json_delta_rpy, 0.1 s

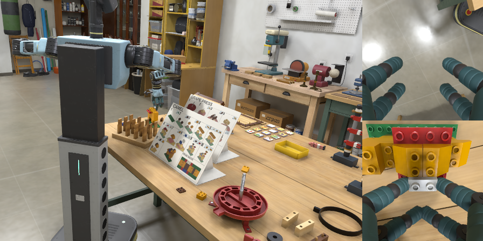R 575 -198 898, 9 -10 -99, 82 57 2, 24, tips 19 -20 130, 19 21 131, -19 4 125, -19 -6 125. L 419 350 1001, 0 0 -100, -92 -39 0, 45, tips 18 30 131, 19 -31 131, -19 -30 131, -19 30 131. Base. Camera -1368 -682 1501, 93 15 -33, 19 -98 7

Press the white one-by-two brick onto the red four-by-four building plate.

{"right": {"position": {"x": -0.1, "y": -0.3, "z": -1.6}, "rotation": {"roll": 0.0, "pitch": -0.2, "yaw": 0.0}, "grip": 0.08}}
